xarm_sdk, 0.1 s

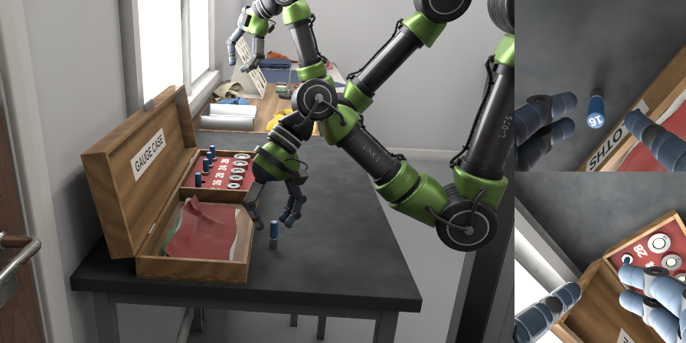R 576 -305 281, 31 0 -95, -80 54 -27, 30, tips 0 -24 145, 12 23 146, -12 23 147. L 466 203 64, 0 0 -100, 87 49 0, 38, tips 0 28 145, 12 -27 147, -12 -28 147. Base. Camera 471 975 464, 3 -93 -36, -100 -5 3
right.set_servo_cartesian([576.3, -305.1, 281.1, -164.4, 9.5, -121.5])
right.set_gripper_position(201)
right.move_thumb(0.0, -24.0, 145.0)
right.move_index(11.5, 23.1, 146.4)
right.move_middle(-11.5, 22.6, 146.7)
left.set_servo_cartesian([466.3, 203.4, 64.2, 179.9, 0.0, 119.3])
left.set_gripper_position(259)
left.move_thumb(0.0, 28.3, 145.3)
left.move_index(11.5, -26.9, 147.1)
left.move_middle(-11.5, -27.5, 147.0)
base.move(0.0, 0.0, 0.0)

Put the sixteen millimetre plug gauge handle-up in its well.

right.set_servo_cartesian([576.3, -305.4, 281.0, -164.3, 9.5, -121.4])
right.set_gripper_position(204)
right.move_thumb(0.0, -24.3, 145.1)
right.move_index(11.5, 23.2, 146.5)
right.move_middle(-11.5, 22.2, 146.6)
left.set_servo_cartesian([466.3, 203.4, 50.6, 179.9, 0.0, 119.3])
left.set_gripper_position(261)
left.move_thumb(0.0, 28.5, 145.3)
left.move_index(11.5, -26.8, 147.0)
left.move_middle(-11.5, -27.7, 147.0)
